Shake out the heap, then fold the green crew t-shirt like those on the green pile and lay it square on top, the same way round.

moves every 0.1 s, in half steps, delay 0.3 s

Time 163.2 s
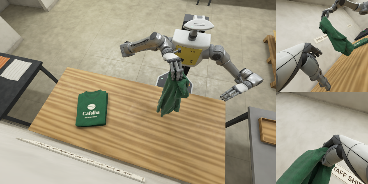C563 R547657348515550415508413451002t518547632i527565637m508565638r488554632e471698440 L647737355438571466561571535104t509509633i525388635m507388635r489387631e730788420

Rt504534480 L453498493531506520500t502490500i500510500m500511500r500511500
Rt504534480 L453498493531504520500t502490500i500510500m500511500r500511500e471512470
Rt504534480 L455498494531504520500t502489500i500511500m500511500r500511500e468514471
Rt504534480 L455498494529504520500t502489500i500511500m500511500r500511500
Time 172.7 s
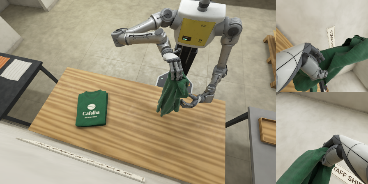C563 R547657348515550415508413451002t518547632i527565637m508565638r488554632e461672444 L568728353411467532535499594038t514476634i524422636m507421635r489420631e670766431

Rt504534480 L476490512e501496487
Rt504534480 L475492514e504494484
Rt504534480 L477492515e499496487
Rt504534480 L478490513
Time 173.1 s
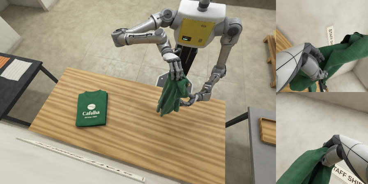C563 R546657348515550415508413451002t518547632i527565637m508565638r488554632e461672444 L563726355411467533535500594041t514477634i524421636m507421635r489421631e669766430

Rt504534480 L479490511
Rt504534480 L486494509
Rt504534480
Rt504534480
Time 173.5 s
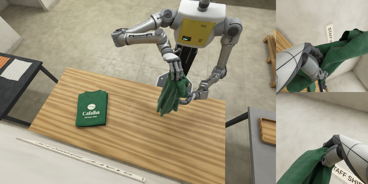C563 R546657348515550415508413451002t518547632i527565637m508565638r488554632e461672444 L558724357411467532535499594041t514478634i524421636m507421635r489421631e667766429

Rt504534480
Rt504534480
Rt504534480
Rt504534480
